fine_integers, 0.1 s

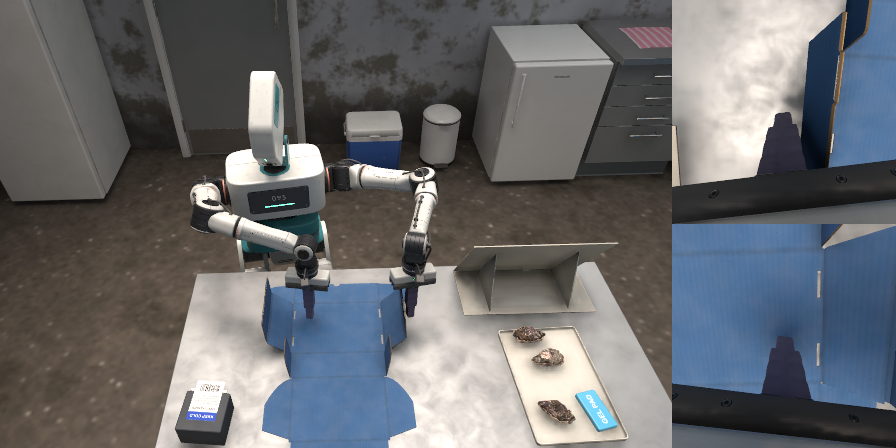R 487 47 33, 13 -2 -99, -33 -94 -2, 0. L 562 349 61, 14 -3 -99, 4 -100 3, 0. Base. Camera 1539 -30 1333, -74 12 -66, 17 98 -2
48662,4721,3283,-30885,5338,-2025,0,56201,34881,6062,31039,687,2163,0,0,0,0

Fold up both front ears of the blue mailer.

42030,4398,4485,-30985,4798,-1834,0,53435,37904,5463,31096,276,2066,0,-6,-10,-1
